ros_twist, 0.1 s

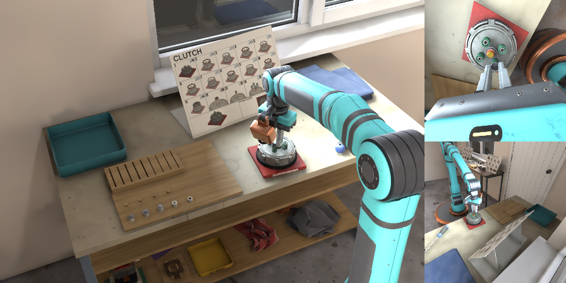R 579 -250 105, 0 0 -100, -98 -21 0, 16. Camera -161 671 1103, 57 -50 -65, -68 -74 -2

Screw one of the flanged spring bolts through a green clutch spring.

twist: {linear: {x: 0.004, y: -0.002, z: 0.004}, angular: {x: 0.00, y: 0.01, z: -1.20}}
gripper: {position: 0.000}
